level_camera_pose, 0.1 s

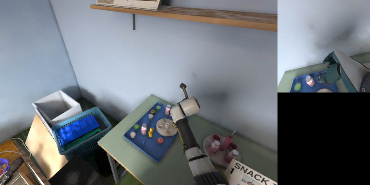R 274 559 610, -28 74 62, 91 0 41, 25, tips 15 19 124, 15 75 126, 6 44 74, -10 40 66, -22 39 59. Base. Head -14 37. Camera 739, 0 62 79, 100 0 0
R568640403472574562591500541025t500500500i500500500m500500500r500500500l500500500 B500500500 E500500

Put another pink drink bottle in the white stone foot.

R566646407463574556583500555025l500500499
